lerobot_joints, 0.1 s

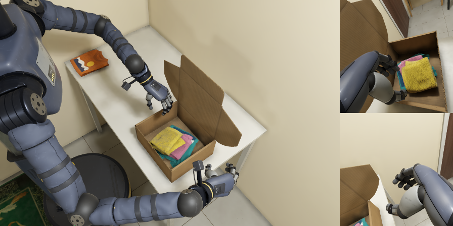R joints 15 39 11 82 76 -59 18, 612 -397 1078, 25 74 -62, 95 -33 0, 47, tips 14 14 124, 22 77 126, 4 76 125, -13 77 121, -28 79 110. L joints 52 24 -76 106 37 -61 41, 481 -50 1002, -6 -10 -99, -76 65 -2, 46, tips 15 -16 125, 21 -77 125, 4 -78 125, -12 -78 121, -27 -80 109. Torso joints 864. Base. Camera 347 -730 1933, 16 56 -81, 96 -27 0
{"right_j1.pos": 15.2, "right_j2.pos": 38.8, "right_j3.pos": 10.7, "right_j4.pos": 82.5, "right_j5.pos": 75.8, "right_j6.pos": -59.5, "right_j7.pos": 17.7, "right_grip.pos": 49, "right_thumb_x.pos": 13.7, "right_thumb_y.pos": 14.5, "right_thumb_z.pos": 124.3, "right_index_x.pos": 22.2, "right_index_y.pos": 77.0, "right_index_z.pos": 126.1, "right_middle_x.pos": 4.4, "right_middle_y.pos": 75.8, "right_middle_z.pos": 125.1, "right_ring_x.pos": -12.7, "right_ring_y.pos": 77.0, "right_ring_z.pos": 121.4, "right_little_x.pos": -28.1, "right_little_y.pos": 78.8, "right_little_z.pos": 109.6, "left_j1.pos": 51.9, "left_j2.pos": 24.4, "left_j3.pos": -76.3, "left_j4.pos": 105.7, "left_j5.pos": 36.8, "left_j6.pos": -61.1, "left_j7.pos": 40.8, "left_grip.pos": 48, "left_thumb_x.pos": 14.9, "left_thumb_y.pos": -16.4, "left_thumb_z.pos": 124.6, "left_index_x.pos": 21.3, "left_index_y.pos": -77.1, "left_index_z.pos": 125.1, "left_middle_x.pos": 3.8, "left_middle_y.pos": -77.6, "left_middle_z.pos": 125.5, "left_ring_x.pos": -12.3, "left_ring_y.pos": -78.0, "left_ring_z.pos": 121.1, "left_little_x.pos": -27.4, "left_little_y.pos": -79.7, "left_little_z.pos": 109.1, "t1.pos": 864.1, "forward.pos": 0.0, "left.pos": 0.0, "turn_left.pos": 0.0}

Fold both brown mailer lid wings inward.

{"right_j1.pos": 17.0, "right_j2.pos": 38.3, "right_j3.pos": 9.6, "right_j4.pos": 80.6, "right_j5.pos": 75.9, "right_j6.pos": -59.3, "right_j7.pos": 16.5, "right_grip.pos": 50, "right_thumb_x.pos": 14.7, "right_thumb_y.pos": 15.5, "right_thumb_z.pos": 124.3, "right_index_x.pos": 21.6, "right_index_y.pos": 78.6, "right_index_z.pos": 125.2, "right_middle_x.pos": 4.4, "right_middle_y.pos": 77.4, "right_middle_z.pos": 125.0, "right_ring_x.pos": -12.9, "right_ring_y.pos": 77.6, "right_ring_z.pos": 121.4, "right_little_x.pos": -28.1, "right_little_y.pos": 79.6, "right_little_z.pos": 109.4, "left_j1.pos": 50.8, "left_j2.pos": 28.1, "left_j3.pos": -74.8, "left_j4.pos": 110.4, "left_j5.pos": 35.7, "left_j6.pos": -62.7, "left_j7.pos": 47.2, "left_grip.pos": 48, "left_thumb_x.pos": 14.9, "left_thumb_y.pos": -16.1, "left_thumb_z.pos": 124.6, "left_index_x.pos": 21.3, "left_index_y.pos": -77.7, "left_index_z.pos": 125.1, "left_middle_x.pos": 3.8, "left_middle_y.pos": -77.7, "left_middle_z.pos": 125.4, "left_ring_x.pos": -12.3, "left_ring_y.pos": -78.2, "left_ring_z.pos": 121.2, "left_little_x.pos": -27.3, "left_little_y.pos": -80.3, "left_little_z.pos": 109.1, "t1.pos": 864.4, "forward.pos": 0.0, "left.pos": 0.0, "turn_left.pos": 0.0}
